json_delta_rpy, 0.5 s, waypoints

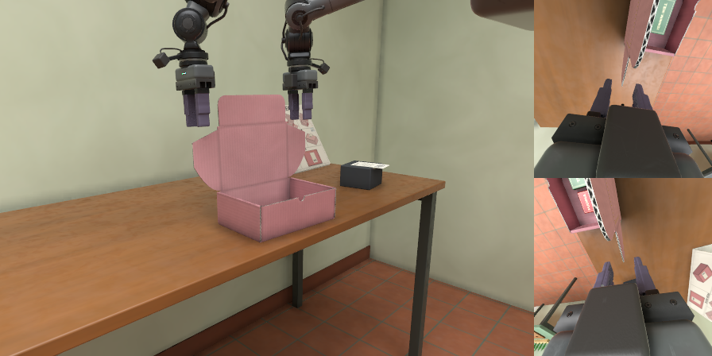R 631 -118 257, -6 0 -100, 100 0 -6, 40. L 633 223 258, -6 0 -100, -100 2 6, 40. Base. Camera -161 697 326, 74 -64 -22, -66 -76 0

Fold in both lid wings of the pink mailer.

{"right": {"position": {"x": -2.8, "y": 2.5, "z": -20.1}, "rotation": {"roll": 0.1, "pitch": 0.0, "yaw": 0.0}, "grip": 0.31}, "left": {"position": {"x": -2.9, "y": 0.1, "z": -21.4}, "rotation": {"roll": 0.1, "pitch": -0.2, "yaw": 0.2}, "grip": 0.32}}
